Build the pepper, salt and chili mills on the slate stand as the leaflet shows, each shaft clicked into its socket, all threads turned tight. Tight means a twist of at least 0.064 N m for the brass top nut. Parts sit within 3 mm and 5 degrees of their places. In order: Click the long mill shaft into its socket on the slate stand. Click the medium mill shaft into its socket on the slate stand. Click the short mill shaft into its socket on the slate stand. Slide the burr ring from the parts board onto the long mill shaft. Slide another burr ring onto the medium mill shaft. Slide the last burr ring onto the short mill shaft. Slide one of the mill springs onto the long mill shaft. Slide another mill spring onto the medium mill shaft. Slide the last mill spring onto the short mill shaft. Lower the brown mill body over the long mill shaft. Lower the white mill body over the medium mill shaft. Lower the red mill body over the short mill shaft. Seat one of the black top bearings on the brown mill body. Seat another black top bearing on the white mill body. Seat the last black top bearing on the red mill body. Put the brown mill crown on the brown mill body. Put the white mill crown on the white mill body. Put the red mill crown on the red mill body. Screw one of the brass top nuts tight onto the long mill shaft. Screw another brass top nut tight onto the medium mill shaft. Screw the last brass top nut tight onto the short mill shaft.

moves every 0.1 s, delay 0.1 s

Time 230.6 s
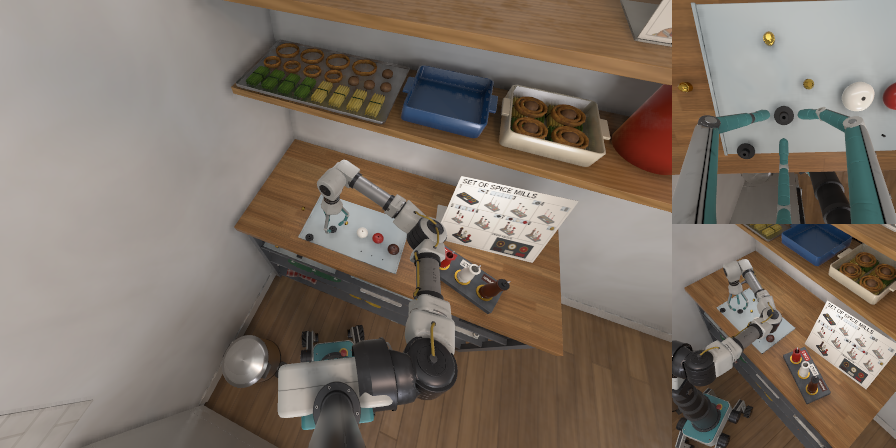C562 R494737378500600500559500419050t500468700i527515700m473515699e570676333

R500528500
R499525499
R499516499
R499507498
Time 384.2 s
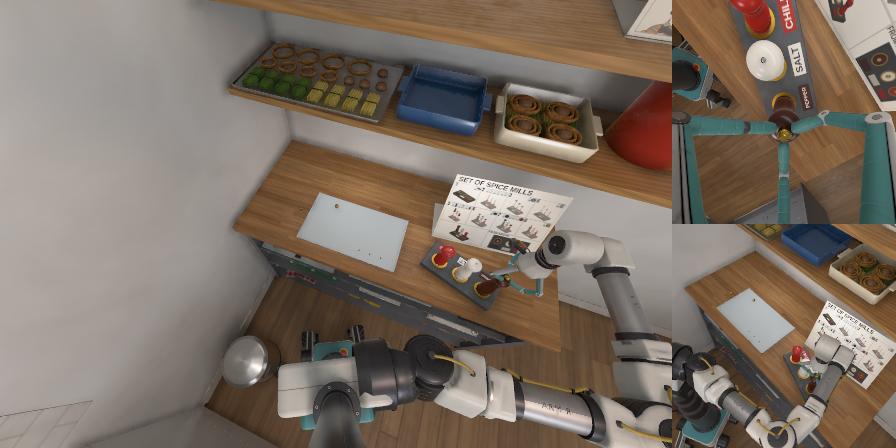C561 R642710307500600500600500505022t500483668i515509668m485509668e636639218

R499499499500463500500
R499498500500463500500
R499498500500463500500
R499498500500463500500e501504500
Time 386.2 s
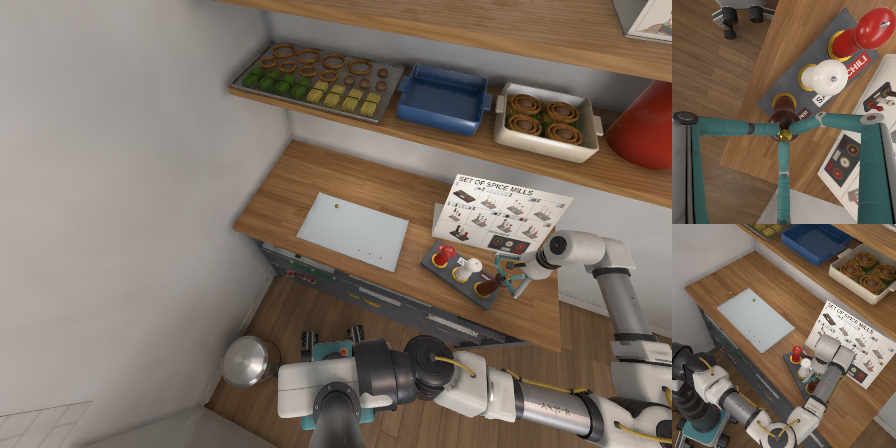C561 R642710307500600500545500589014t500487668i512507668m488507669e636641218

R499499500500513500500e501504501
R499499500500536500500t500503498
R499499500500558500500
R499498500500570500500i495499498e500497502
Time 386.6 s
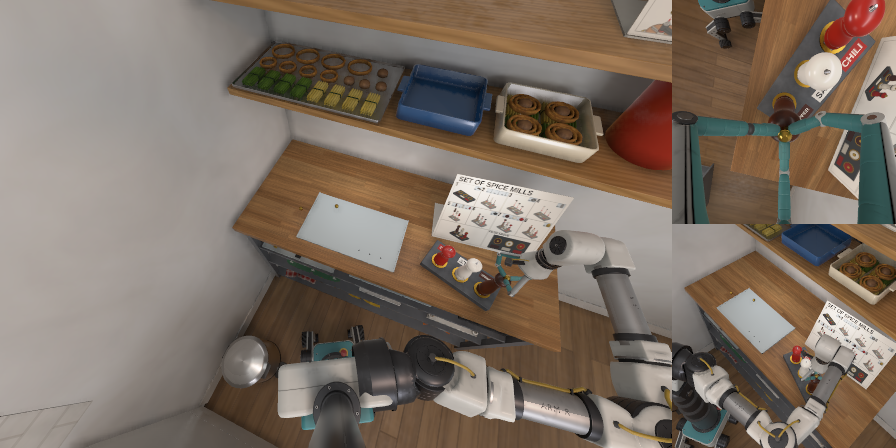C561 R642710307500600500564500577013t500488667i512506668m489507668e636642218

R499498500500574500500
R499498500500575500500
R499499499500576500500e499494500
R499498499500576500500
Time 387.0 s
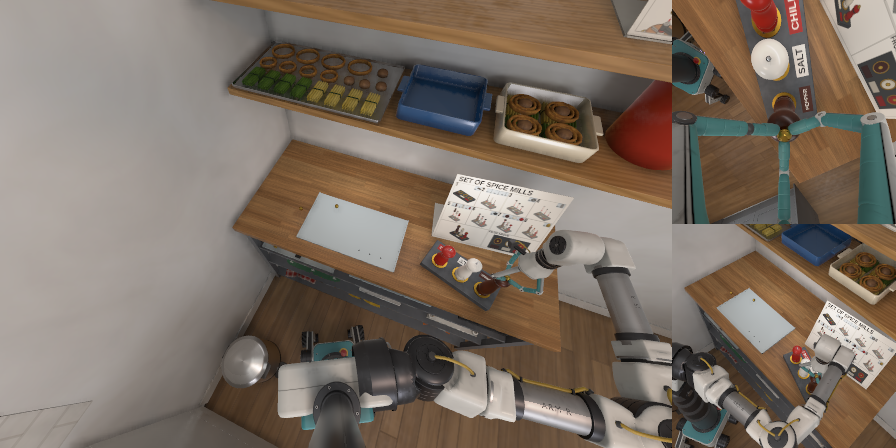C561 R642710307500600500600500502013t500488667i512506668m489507668e636640218

R499498499500575500500e500498502
R500498499500575500500
R500499499500575500500
R500499499500575500500e499494501
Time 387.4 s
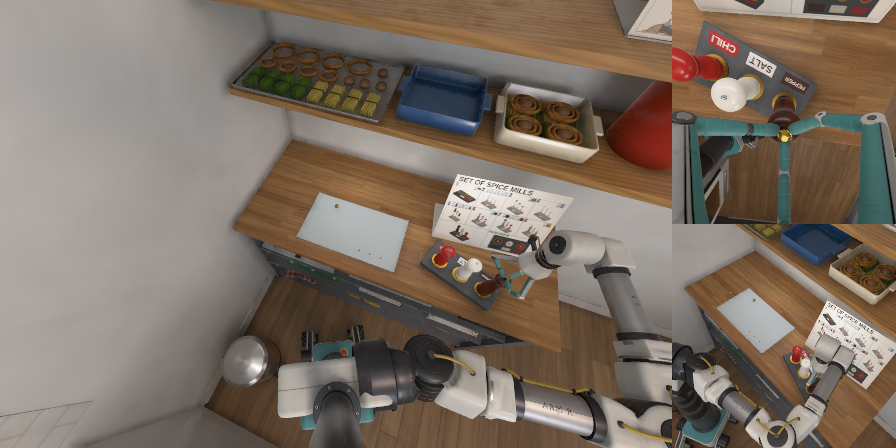C561 R642710307500600500565500424013t500488667i512506668m489507668e635638218

R499498499500575500500t500503499m503497498
R499498500500575500500
R499498500500576500500e499494501
R499498499500576500500
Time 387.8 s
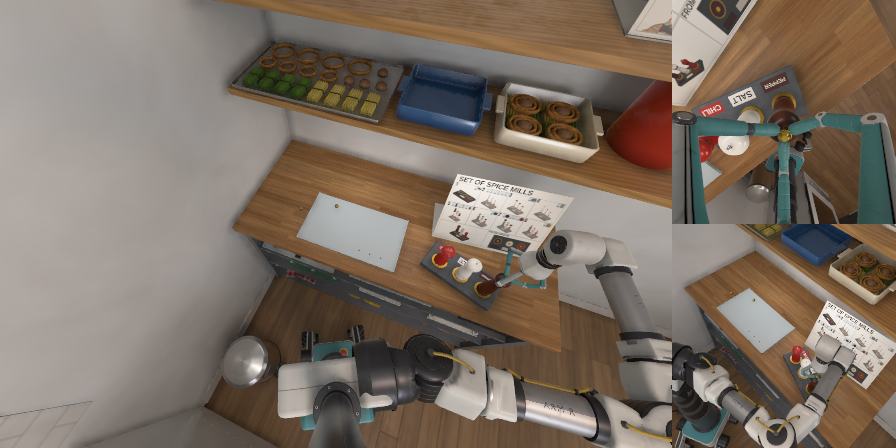C561 R642710307500600500483500401013t500488667i512507668m489506668e635635218

R499498499500575499500e499494501
R498498499500575499500
R498498500500575500500e499494502
R498499499500575500500
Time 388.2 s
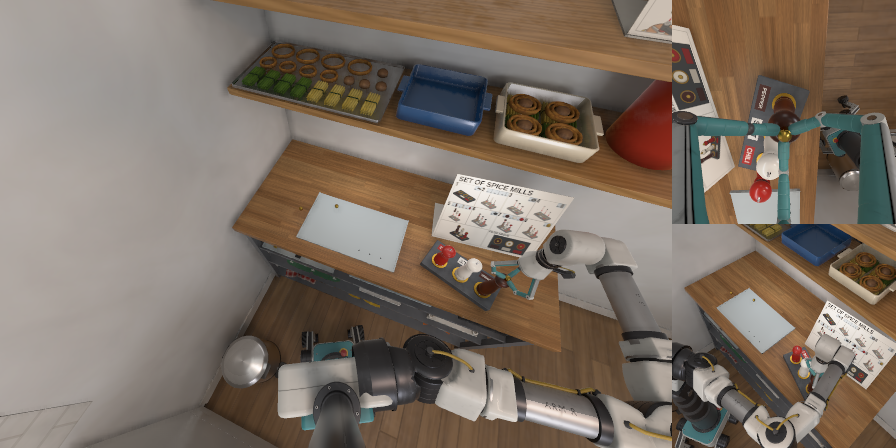C561 R642710307500600500419500441013t500488668i512507668m488506668e634632218

R499498499500569500500
R499498499500557500500e499494501
R499498499500546500500
R499498500501540500500
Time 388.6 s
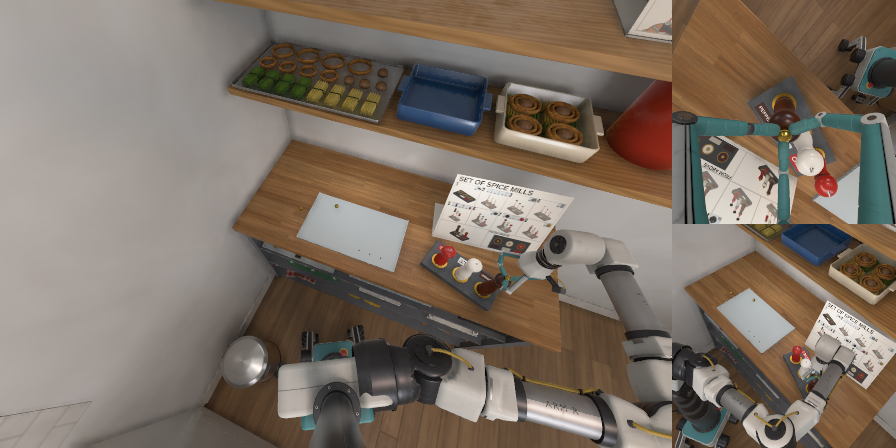C561 R642710307500600500403500525013t500488668i512507668m488506668e633629218

R499498499500538500500
R498498500500537500500e500497502
R498498499500537500500
R499498500500537500500
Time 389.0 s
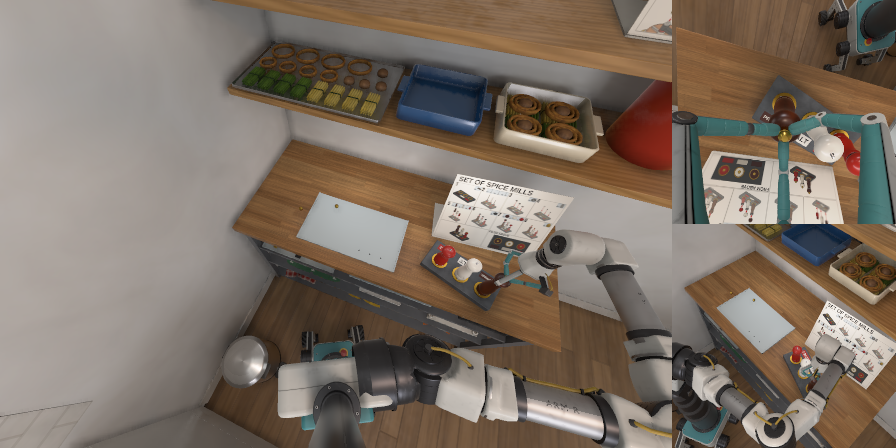C561 R642710307500600500424500565013t500488668i512507668m488506668e633627218

R499498499500537500500
R499498499500537500500e499496502
R498498499500537500500t500502499i496498497m503499498
R499498499500538500500
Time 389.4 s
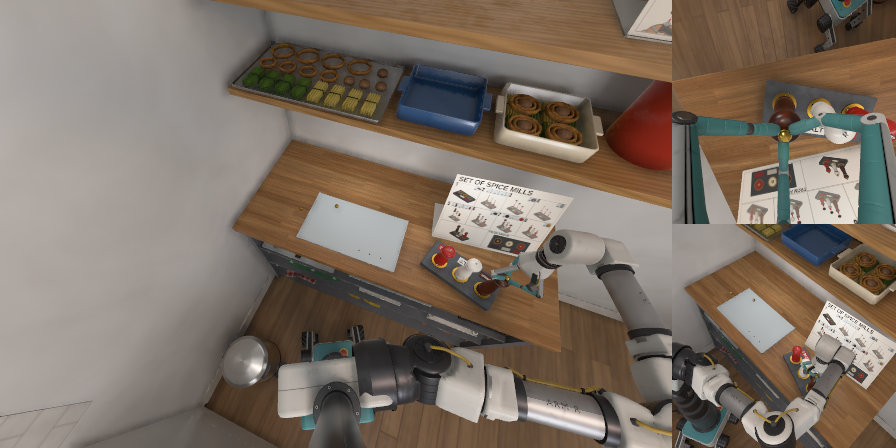C561 R642710307500600500458500591013t500488668i512507668m488506668e632625219

R499498499500531500500
R499498500500519500500
hold
hold
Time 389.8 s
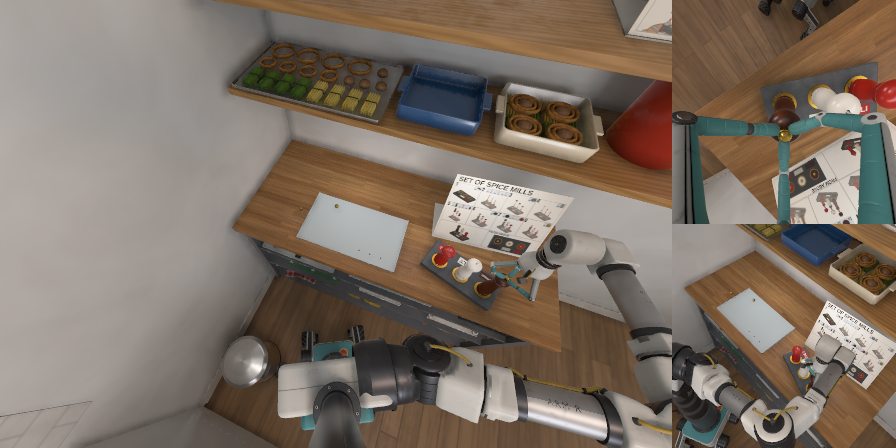C561 R642710307500600500490500599014t500488668i512507667m489507668e632623219

hold
Ri497499498m502499499
R498498499500495499500t500501500i499500500m501500500e502506500
R498498499500476499500t500499500i501500500m499500500
R498499499500455500500t500498500i501500500m499501500
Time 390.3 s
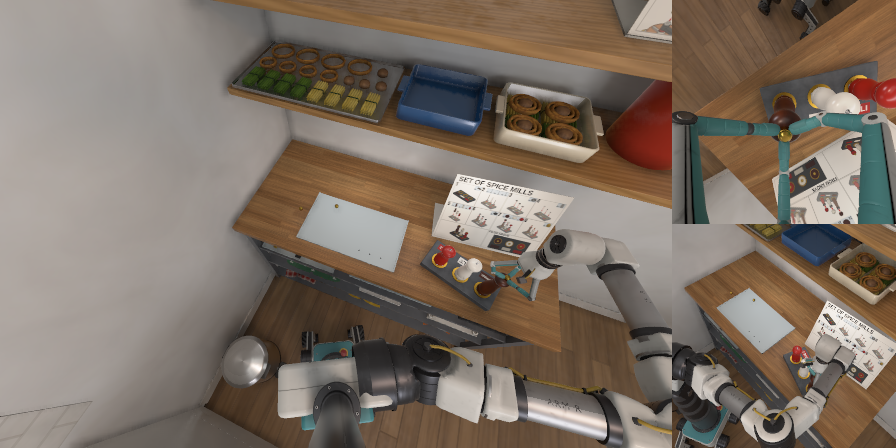C561 R642710307500600500487500599014t500488668i513507668m488507668e632623219

R499499499500438500500t500498500i501501500m498501500e505515499
R499499499500431500500t500498500i502501500m498501500
R499499500500429500500t500497500i502502500m498501500
R499499499500429500500i501501500
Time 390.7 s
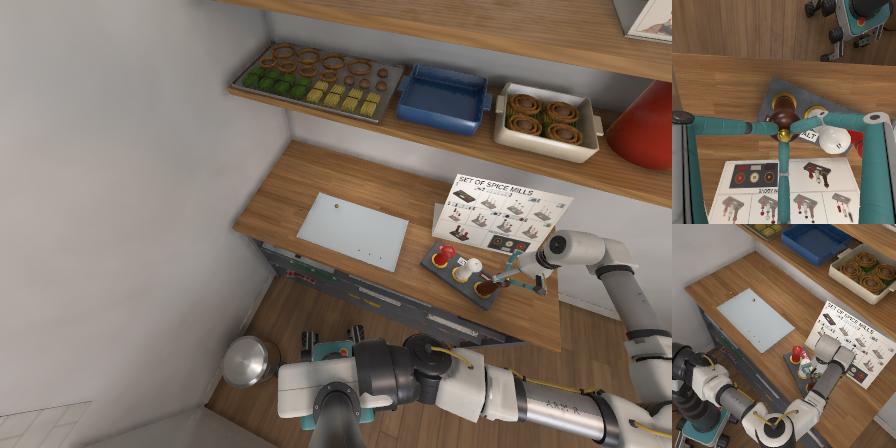C561 R642710307500600500434500575019t500485668i514508668m486508668e633627218

R499499500500428500500e504513502
R499498500500428500500
R499498499500428500500
R499499499500429499500e503512501
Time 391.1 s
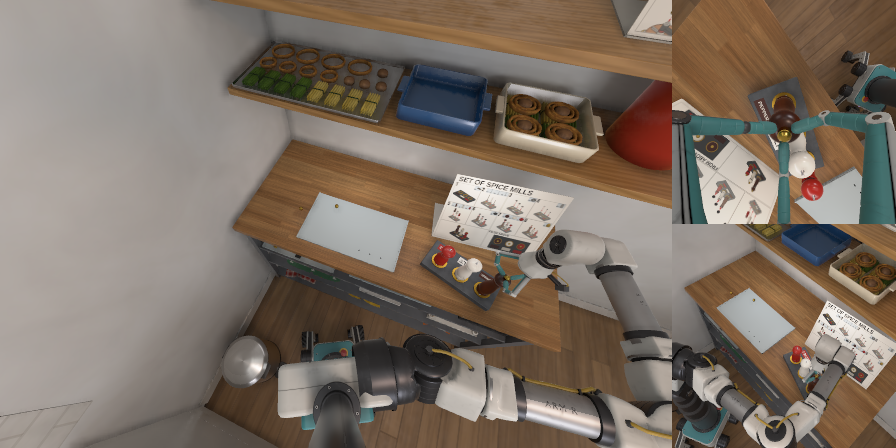C561 R642710307500600500400500501022t500483668i515509668m485509668e634631218

R499499499500429500500
R498499500500428500500
R499499500500428500500
R498499500500428500500e502508500
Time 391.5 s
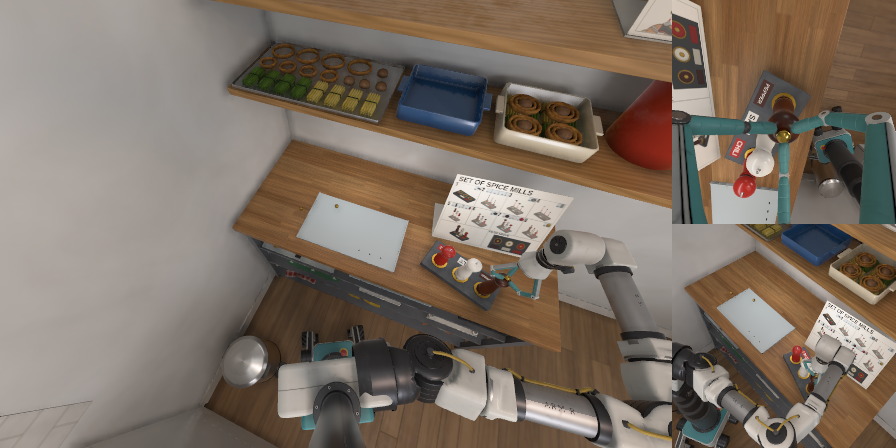C561 R642710307500600500440500420022t500483668i515509668m485509668e634634218

R499499499500428500500
R499499499500430500500e502510500
R499499499500440500500
R498498499500452500500
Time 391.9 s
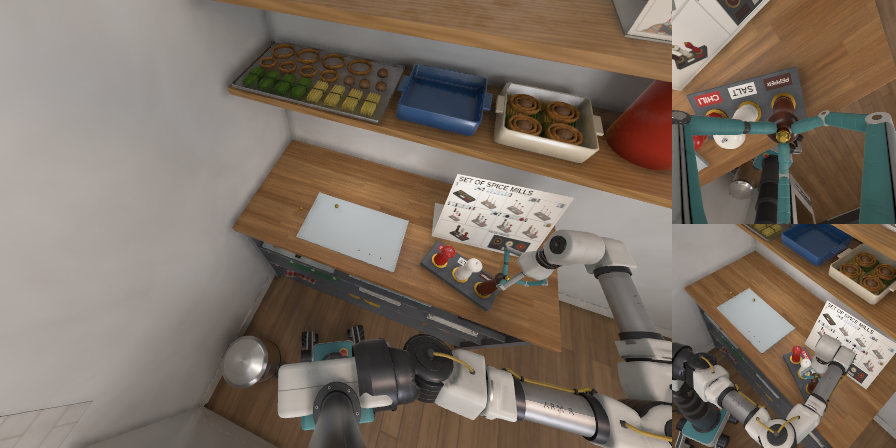C561 R642710307500600500519500402022t500483668i515509668m485509668e635636218

R498498500500460500500
R499498499500463500500
R499499500500464500500e502507500
R499499499500465500500
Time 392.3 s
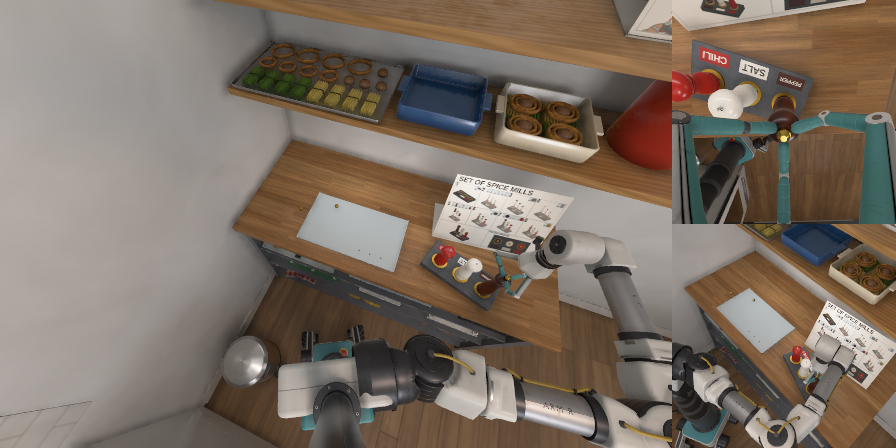C561 R642710307500600500563500422022t500483668i515509668m485509668e635637218

R499499499500465500500
R499499499500466500500
R498499500500476500500
hold
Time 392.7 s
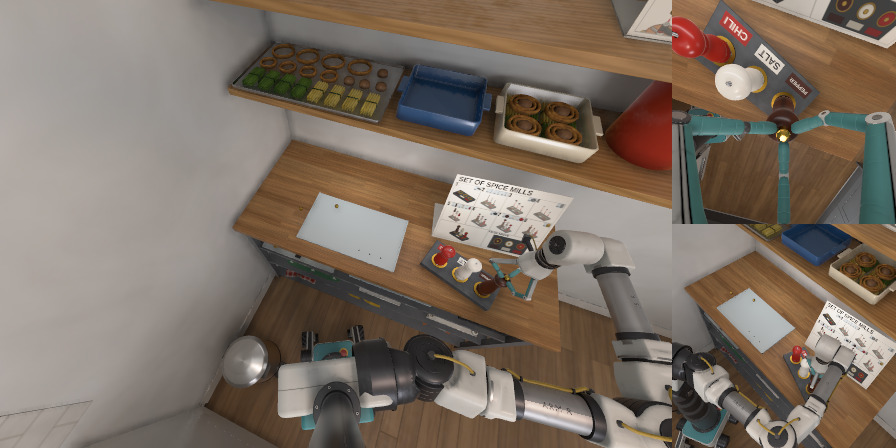C561 R642711307500600500589500454022t500483668i515509668m485509668e635639218

hold
hold
R499498499
hold
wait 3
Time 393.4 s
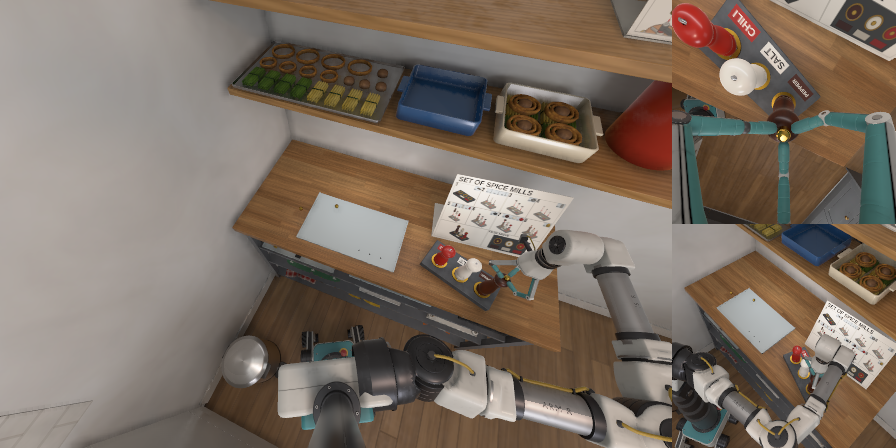C561 R642711307500600500591500459022t500483668i515509668m485509668e636639218

hold
Rt500506500i495497500m505497500
hold
Rt500506500i495497500m505497500
Rt500502499i499499499m501499499
Rt500506495i494496495m506496495
Rt500510493i488493492m512493492
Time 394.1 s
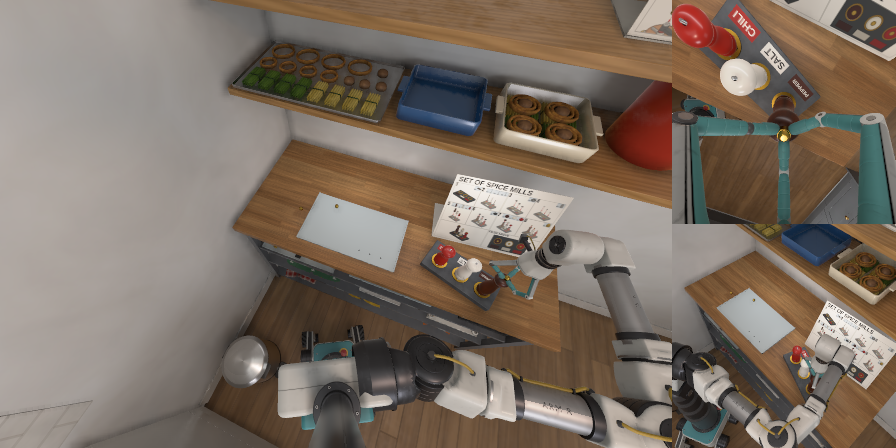C561 R642710307500600500591500459014t500487669i512507669m489507669e636639218

Rt500513491i486491490m514492490
Ri486492491m514492491
Rt500512493
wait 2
R499498499501521500500
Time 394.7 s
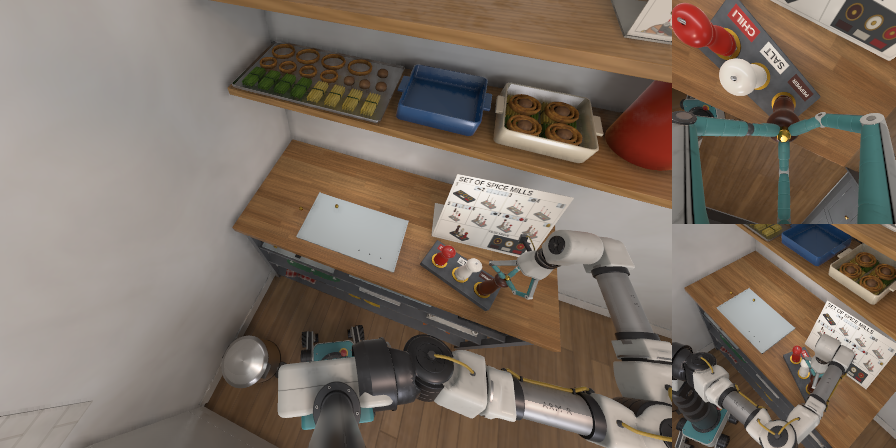C561 R642711307500600500591500459012t500488667i511507667m489506667e636639218

R499498499501543500500e500500501
R499499499501561500500
R499499500500566500500
R499499499500567500500
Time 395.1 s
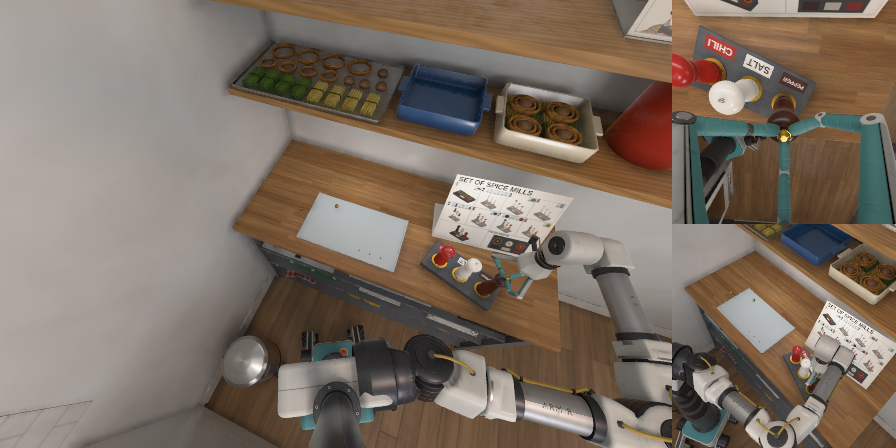C561 R642711307500600500562500422012t500488667i511507667m489507667e635638218

R499499500500567500500e499495500
R499499499501567500500
R499499499501567500500
R499499499500567500500e500497501
